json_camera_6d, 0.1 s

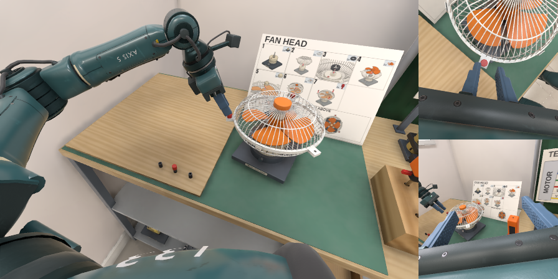R 423 12 114, -12 -65 75, 99 -15 4, 110. L 42 -85 505, 46 60 66, 13 69 -71, 26. Base. Head 23 45. Camera 1343, 0 -71 -70
{"right": {"position": [0.423, 0.012, 0.114], "rotation": [-0.090, -0.749, -0.656, 0.988, -0.149, 0.035], "gripper": 0.110}, "left": {"position": [0.042, -0.085, 0.505], "rotation": [0.880, -0.409, -0.241, 0.126, 0.690, -0.712], "gripper": 0.026}, "base": [0.000, 0.000, 0.000], "head": [0.399, 0.778]}

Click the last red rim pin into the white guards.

{"right": {"position": [0.423, 0.012, 0.114], "rotation": [-0.090, -0.749, -0.656, 0.988, -0.149, 0.035], "gripper": 0.110}, "left": {"position": [0.009, -0.060, 0.505], "rotation": [0.895, -0.380, -0.234, 0.100, 0.682, -0.724], "gripper": 0.036}, "base": [0.000, 0.000, 0.000], "head": [0.398, 0.778]}
